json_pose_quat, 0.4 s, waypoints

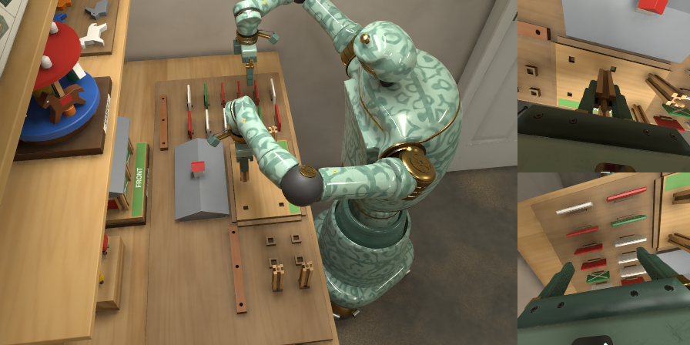R 444 -305 197, 0 0 -100, 0 100 0, 110. L 492 45 139, 0 1 -100, -1 -100 -1, 25. Base. Camera 540 874 1193, -7 -60 -80, -99 11 0
{"right": {"position": [0.444, -0.305, 0.197], "rotation": [0.002, 0.000, 1.000, 0.000], "gripper": 0.110}, "left": {"position": [0.492, 0.045, 0.139], "rotation": [0.007, -1.000, 0.003, 0.002], "gripper": 0.025}, "base": [0.000, 0.000, 0.000]}

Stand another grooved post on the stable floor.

{"right": {"position": [0.443, -0.304, 0.197]}, "left": {"position": [0.497, 0.022, 0.126], "rotation": [0.003, -1.000, 0.003, -0.002], "gripper": 0.015}}
